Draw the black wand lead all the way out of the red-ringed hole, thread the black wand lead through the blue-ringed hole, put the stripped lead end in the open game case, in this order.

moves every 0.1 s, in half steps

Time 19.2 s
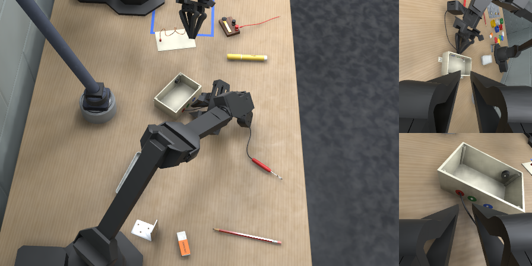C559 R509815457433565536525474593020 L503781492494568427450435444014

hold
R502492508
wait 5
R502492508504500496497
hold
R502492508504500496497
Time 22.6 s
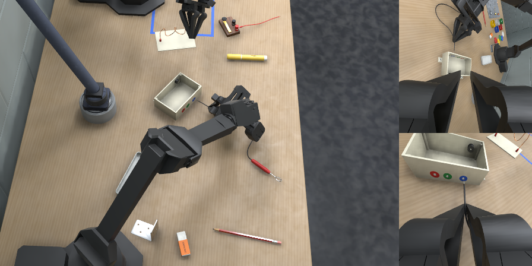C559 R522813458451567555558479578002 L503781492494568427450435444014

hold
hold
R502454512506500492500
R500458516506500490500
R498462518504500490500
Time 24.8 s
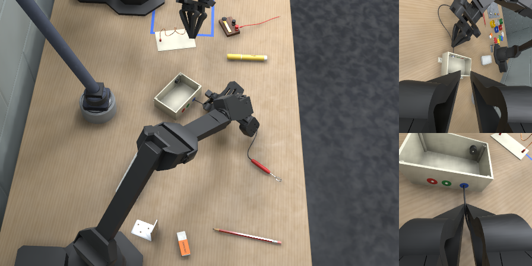C559 R518815461451570552557480580002 L503781492494568427449435444014

L502476498496500494500
R506458512
hold
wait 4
R492456520
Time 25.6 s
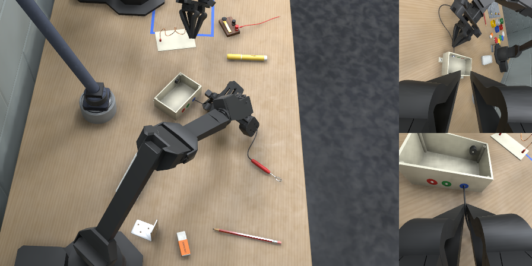C559 R518815461451570552557480580002 L503781492494568427449435443014

R479454529
R471454533
R471454531508500496516
hold
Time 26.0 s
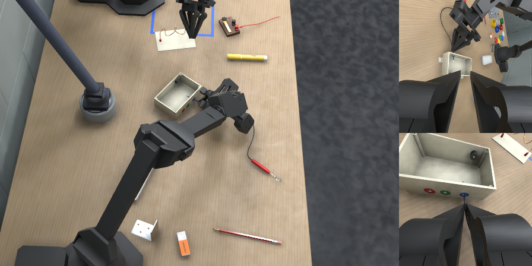C559 R514815464451570552556480580007 L503781492494568427449435444014

R492448518510502494500
hold
R506450510
R522466503508498496500
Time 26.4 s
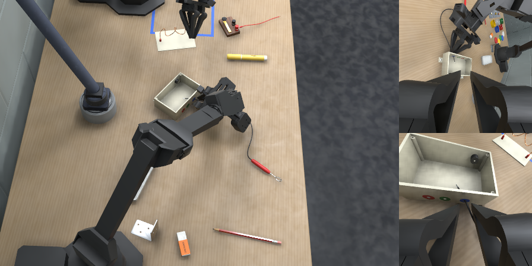C559 R512815465451570552557480580018 L503781492494568427449435444014

R540480499508494500500
R556486495508490500500
R560498491506490502500
R550496491508490502500
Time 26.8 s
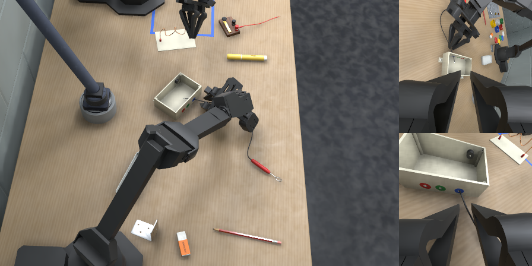C559 R518815464449568552554479581018 L503781492494568427449435444014

R540490493508490502500
R526488497
R518488500506496500500
hold
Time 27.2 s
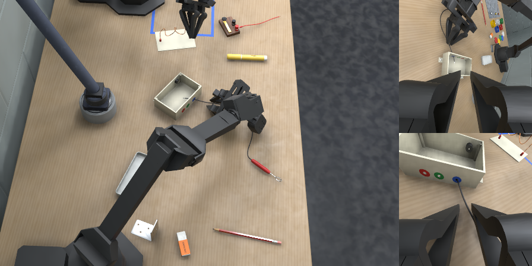C559 R522815463445566551551478583018 L503781492494568427449435444014

hold
hold
hold
hold
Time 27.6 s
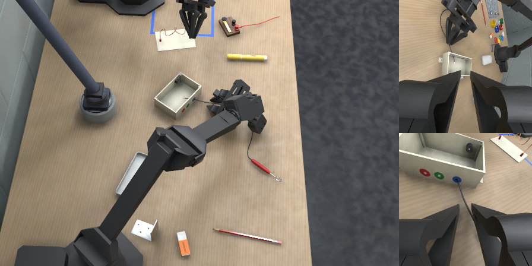C559 R522815463445566551551478583018 L503781492494568427449435444014

R512488502504500498497
hold
R510488502504500496497
hold
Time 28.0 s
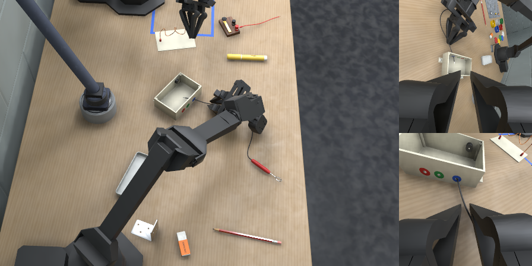C559 R522815463444566551551478583012 L503781492494568427449435444014

R508486502504500496497
hold
R508486502504502498497
hold
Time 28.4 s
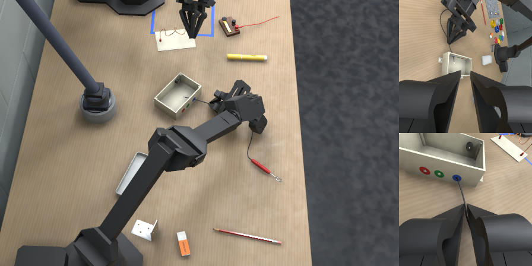C559 R522815463445566551550477583002 L503781492494568427449435444014

R506486504502502498497
R506486504
R496476506504500496500
R482458512508500494500
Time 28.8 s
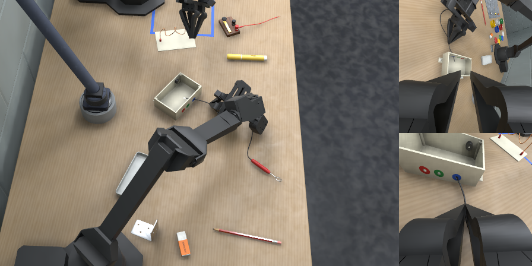C559 R522816462445566551551478583000 L503781492494568427449435444014

R468448517
R455442521508498492500
R451442523
R463440521510498492500
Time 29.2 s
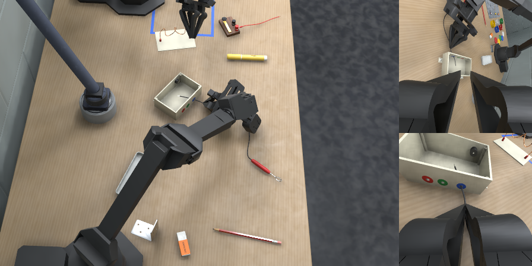C559 R517816463445566551550478584000 L503781492494568427449435444014

R480442514
R492444512
hold
hold
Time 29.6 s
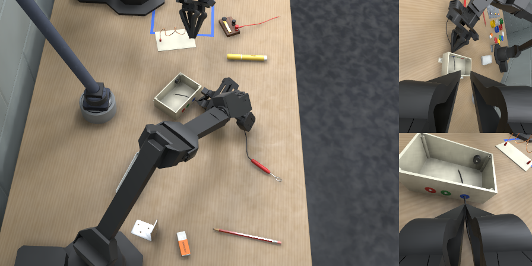C559 R514815464445566551550478584000 L503781492494568427449435444014

hold
hold
hold
hold
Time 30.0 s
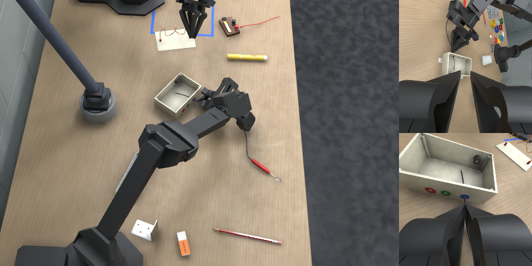C559 R514815464445566551550478584000 L503781492494568427449435444014

hold
hold
hold
R504446510510500492520
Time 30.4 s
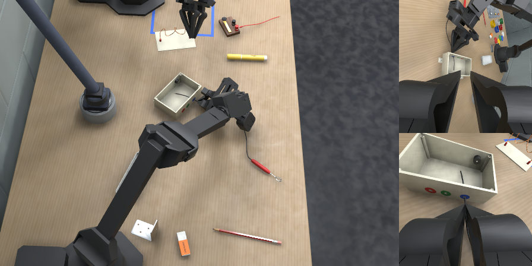C559 R514815464445566551550478584000 L503780492494568427449435444014

hold
hold
hold
R504442508510502494500
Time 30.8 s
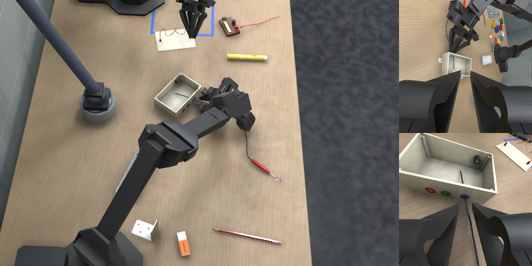C559 R514815464445566551550478583020 L503780492494568427449435444014

R508426498510510496500
R510404484510520496500
R509382460510526498500
R505368440510530498520
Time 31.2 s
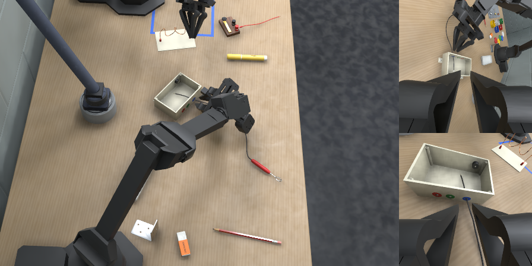C559 R514810461448565555556478580020 L503780492494568427449435444014

R498370424510530498500
R494378416510530498500
R492392418510530498500
R492406426508530500500
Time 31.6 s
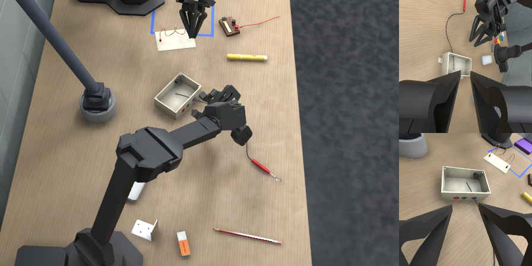C559 R512797449455564563568479570040 L503780492494568427449435444014

R494418438508532500500
R497428452508532500500
R499438464508530500500
R499448476508528498500
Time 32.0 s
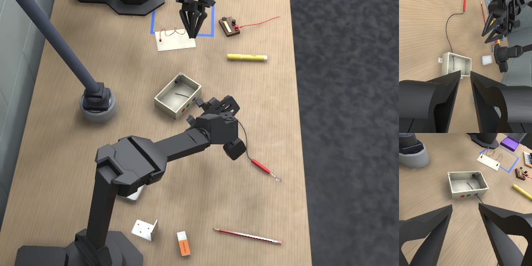C559 R511791440464562570579480558040 L503780492494568427449435444014

hold
R502464494506512496500
hold
hold
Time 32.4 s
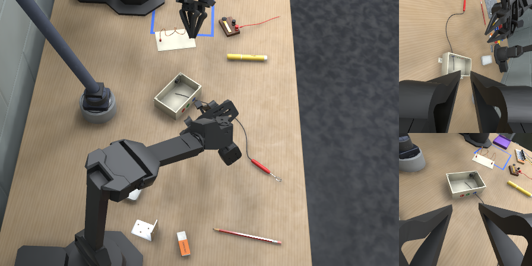C559 R511789438468561572583481552040 L503780492494568427449435444014

hold
hold
hold
hold
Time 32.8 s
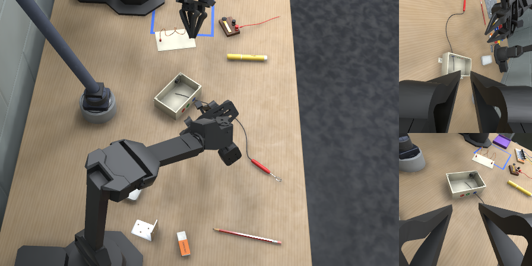C559 R511789438468561572583481552040 L503780492494568427449435444014

hold
hold
hold
hold
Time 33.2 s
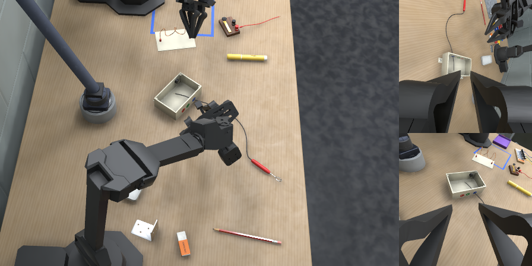C559 R511789438469561572583481552040 L503780492494568427449435444014

done
